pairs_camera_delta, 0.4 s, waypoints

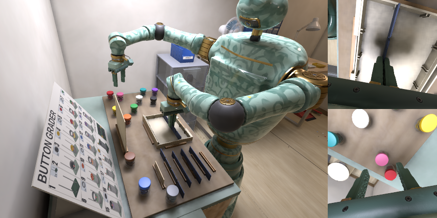R -242 -147 949, -9 83 55, -37 48 -79, 58. L 35 72 822, -8 84 54, -92 15 -37, 2. Base. Camera 552, 9 -83 -55

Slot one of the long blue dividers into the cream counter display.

R: position x=+0 y=+0 z=+0 | L: position x=-1 y=+3 z=+2 rotation rx=+0.6 ry=-0.1 rz=+0.3 grip=+2
